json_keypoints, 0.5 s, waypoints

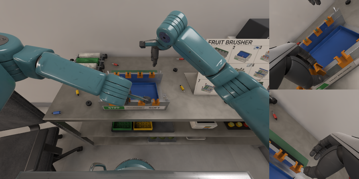R 584 -100 1033, 0 0 -100, 100 -3 0, 30, tips 15 24 124, 21 69 126, 4 70 125. L 409 36 954, -1 0 -100, -100 -4 1, 16, tips 15 -30 124, 21 -61 125, 4 -61 125. Base. Head 0 52. Camera 143 0 1358, 62 0 -78, 0 -100 0
{"right": {"points": [584.2, -99.6, 1153.1, 559.4, -98.8, 1033.1, 609.3, -100.5, 1033.2], "thumb": [15.3, 24.4, 124.5], "index": [20.8, 69.0, 125.5], "middle": [3.8, 69.6, 125.1]}, "left": {"points": [410.4, 36.4, 1073.8, 391.0, 35.3, 954.0, 427.1, 36.9, 953.6], "thumb": [14.9, -29.9, 124.2], "index": [21.1, -60.7, 125.3], "middle": [3.8, -61.5, 125.5]}, "base": [0.0, 0.0, 0.000], "head": [-0.002, 0.901]}

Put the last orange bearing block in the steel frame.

{"right": {"points": [584.1, -99.6, 1153.0, 559.1, -98.7, 1033.0, 609.4, -100.5, 1033.0], "thumb": [15.5, 23.9, 124.5], "index": [20.8, 68.9, 125.6], "middle": [3.8, 69.4, 125.0]}, "left": {"points": [410.6, 36.5, 1060.9, 398.9, 35.7, 941.0, 419.8, 36.6, 940.8], "thumb": [17.1, -47.8, 118.3], "index": [20.5, -48.7, 121.0], "middle": [4.4, -55.3, 122.3]}}
